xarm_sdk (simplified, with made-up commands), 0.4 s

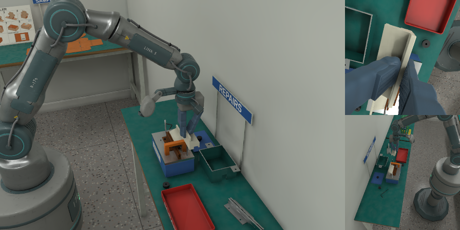R 581 42 227, -3 0 -100, -99 -17 3, 5. Base. Camera 438 -901 898, 9 84 -53, 99 -13 -3
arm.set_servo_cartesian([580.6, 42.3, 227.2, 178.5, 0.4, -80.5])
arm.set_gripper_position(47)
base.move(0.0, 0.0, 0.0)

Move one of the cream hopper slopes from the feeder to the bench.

arm.set_servo_cartesian([621.9, -30.1, 185.8, 178.2, 0.4, -80.4])
arm.set_gripper_position(0)
